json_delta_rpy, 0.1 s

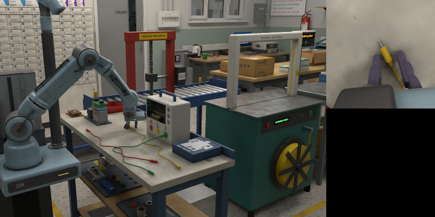R 4 560 17, -40 18 -90, 43 90 -1, 28. Base. Camera 1550 -263 587, -80 54 -26, 56 83 0

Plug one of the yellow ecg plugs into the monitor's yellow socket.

{"arm": {"position": {"x": 0.0, "y": 0.3, "z": -0.4}}}
